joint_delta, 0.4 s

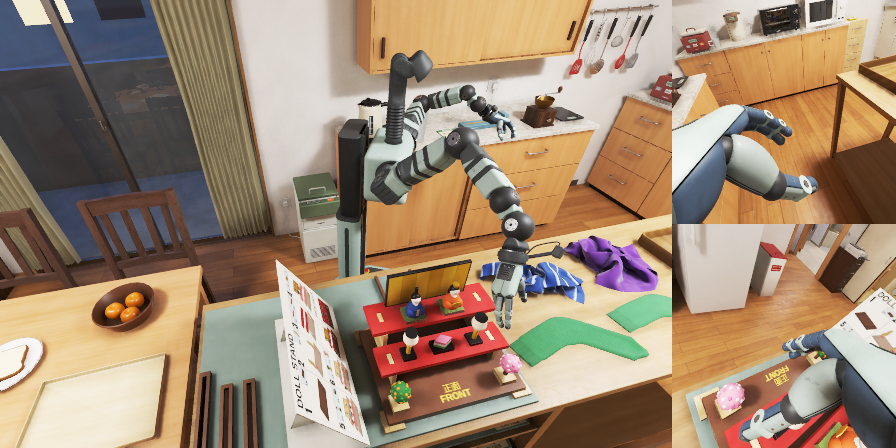R joints 138 6 -56 85 -1 -36 88, 443 -627 263, 36 -17 -92, -51 -86 -5, 81, tips 12 -10 103, 20 89 104, 5 90 105, -8 34 55. L joints 154 82 51 107 62 4 -15, 522 400 263, 39 -51 -77, -79 -61 0, 50, tips 13 -8 105, 20 -71 106, 6 -71 106, -8 -34 55. Torso joints 671. Base. Camera 197 -1229 942, -24 75 -62, 96 28 -3

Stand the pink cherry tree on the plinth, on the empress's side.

R510493496500500488494500t500500500i500501500m500500500r500500500 L500500500500500500500501t500500500i500500500m500500500r500500500 B500500500
